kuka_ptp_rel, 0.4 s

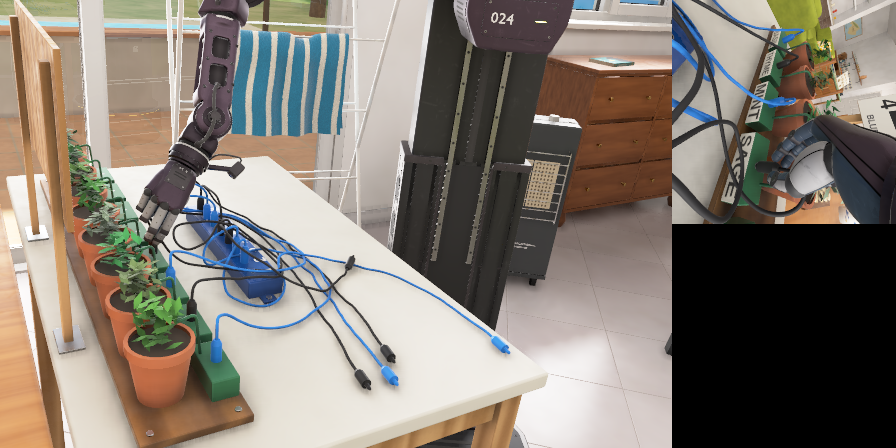R joints -41 77 -16 87 -34 -22 94, 273 -556 81, 1 -46 -89, 100 3 0, 11, tips 13 28 104, 20 50 106, 6 52 105, -8 34 56, -18 33 50. Torso joints 816. Base. Camera 1209 -298 536, -92 3 -40, -1 100 9

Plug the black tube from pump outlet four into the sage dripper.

PTP_REL {A1 1.40, A2 -0.99, A3 -0.80, A4 -0.66, A5 0.07, A6 0.35, A7 -1.03}
GRIP(0.0)
SET_thumb({thumb_x 4.0, thumb_y 29.6, thumb_z -14.9})
SET_index({index_x -2.8, index_y -14.4, index_z -6.9})
SET_middle({middle_x -1.0, middle_y -14.6, middle_z -6.9})
SET_ring({ring_x 0.0, ring_y 0.0, ring_z -2.1})
SET_little({little_x 0.8, little_y 0.0, little_z -2.0})
